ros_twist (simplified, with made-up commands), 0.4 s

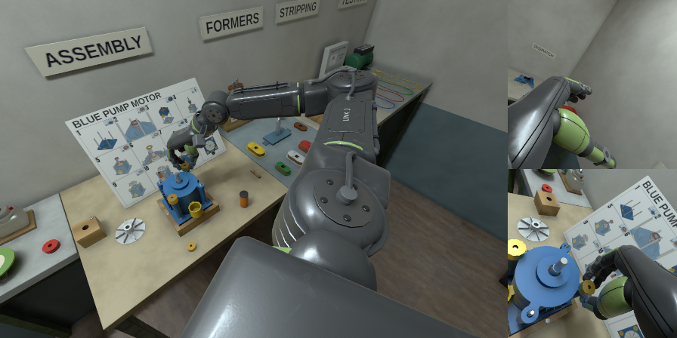R 442 -418 963, 6 2 -100, 95 31 6, 15, tips 17 32 124, 25 63 126, 5 61 124, -10 42 56, -22 41 51. L 433 334 1412, 95 -26 -16, -30 -91 -29, 96, tips 15 12 123, 21 -106 124, 4 -106 125, -13 -107 122, -28 -104 102. Base. Head -65 45. Camera 55 -74 1427, 30 -64 -71, -91 -43 0

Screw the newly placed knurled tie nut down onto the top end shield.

right_twist: {linear: {x: -0.001, y: 0.002, z: 0.000}, angular: {x: -0.01, y: 0.12, z: -1.29}}
right_gripper: {position: 0.000}
right_thumb: {thumb_x: -0.002, thumb_y: 0.007, thumb_z: -0.006}
right_index: {index_x: 0.000, index_y: -0.001, index_z: 0.000}
right_middle: {middle_x: 0.001, middle_y: -0.003, middle_z: -0.001}
right_ring: {ring_x: 0.000, ring_y: 0.000, ring_z: 0.000}
right_little: {little_x: 0.000, little_y: 0.000, little_z: 0.000}
left_twist: {linear: {x: 0.000, y: 0.000, z: 0.000}, angular: {x: 0.00, y: 0.00, z: 0.00}}
left_gripper: {position: 0.096}
left_thumb: {thumb_x: 0.000, thumb_y: 0.000, thumb_z: 0.000}
left_index: {index_x: 0.000, index_y: 0.000, index_z: 0.000}
left_middle: {middle_x: 0.000, middle_y: 0.000, middle_z: 0.000}
left_ring: {ring_x: 0.000, ring_y: 0.000, ring_z: 0.000}
left_little: {little_x: 0.000, little_y: 0.000, little_z: 0.000}
cmd_vel: {linear: {x: 0.000, y: 0.000}, angular: {z: 0.000}}
head: {pan: 0.00, tilt: 0.00}
